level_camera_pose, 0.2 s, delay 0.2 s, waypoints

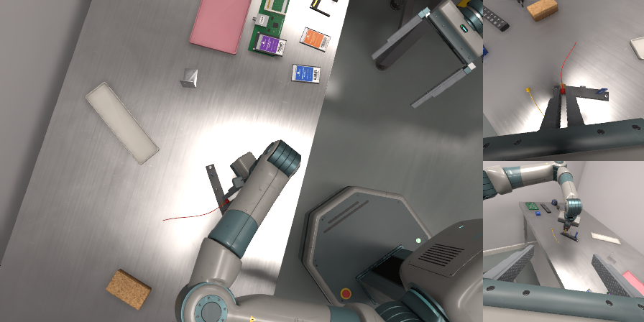R 344 794 279, -71 46 -53, -64 -10 76, 128. L -29 1019 18, -45 84 -31, -57 0 82, 11. Camera 1098, 0 99 12, 100 0 0
R586699320429546447436490576128 L493755255455584469443500582011

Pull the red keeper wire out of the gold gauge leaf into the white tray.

L510747261455584469443500582000
